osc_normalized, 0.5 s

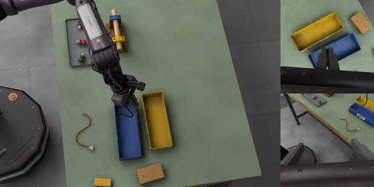R 380 -113 248, -3 81 -59, 98 12 13, 110. L 647 341 212, 43 12 -89, 28 -96 0, 4. Camera 998 -175 1764, -22 33 -92, 76 65 6

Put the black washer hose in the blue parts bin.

[0.000, 0.000, 0.000, 0.000, 0.000, 0.000, -1.00, 0.169, -0.264, -0.462, 0.004, -0.009, 0.001, 0.92]
